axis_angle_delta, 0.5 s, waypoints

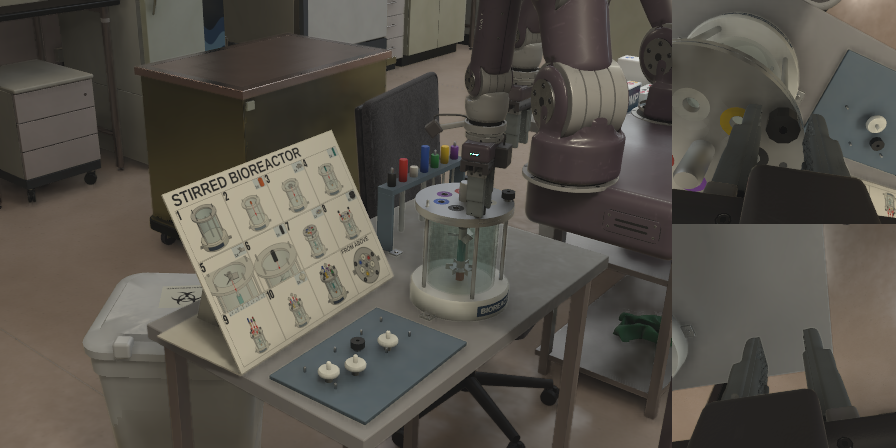R 414 -316 233, 0 0 -100, -1 -100 0, 30. L 289 34 224, 0 0 -100, -24 97 0, 34. Base. Camera -407 1241 782, 59 -70 -40, -76 -65 0

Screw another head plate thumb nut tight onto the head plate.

right position: 0.0 0.0 0.0
left position: 0.0 0.0 0.0; rotation: -0.01 0.01 1.00 63.0
base: 0.0 0.0 0.0
